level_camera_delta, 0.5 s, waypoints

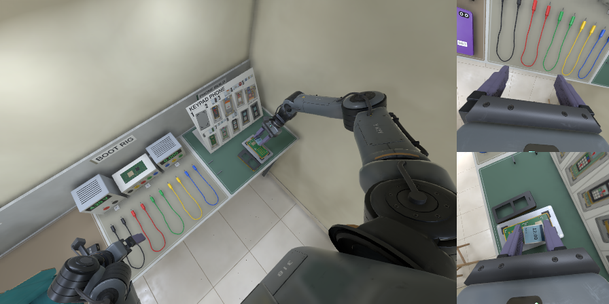R 169 814 438, -56 77 -31, -49 0 87, 43. L -341 663 -70, 0 99 16, 71 -11 70, 94. Base. Head -40 66. Camera 890, 0 91 41, 100 0 0

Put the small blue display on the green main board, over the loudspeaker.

R481519494501478499497 L500500500 B500500500
